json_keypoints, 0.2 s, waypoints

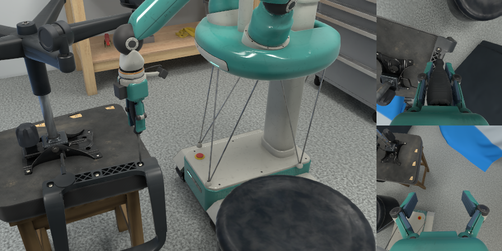R 458 -298 907, 65 12 -75, 19 -98 1, 96. L 584 341 738, 0 0 -100, -24 97 0, 29. Camera 794 1208 1284, -32 -78 -53, -92 39 -1
{"right": {"points": [379.9, -312.6, 997.1, 446.9, -241.4, 906.5, 468.6, -355.4, 907.3]}, "left": {"points": [584.4, 340.8, 858.0, 578.3, 365.1, 738.1, 590.3, 317.4, 737.9]}}

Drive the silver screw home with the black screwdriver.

{"right": {"points": [379.8, -312.7, 997.0, 446.9, -241.5, 906.5, 468.6, -355.4, 907.3]}, "left": {"points": [583.8, 340.4, 858.5, 576.8, 348.2, 738.6, 590.2, 333.3, 738.5]}}
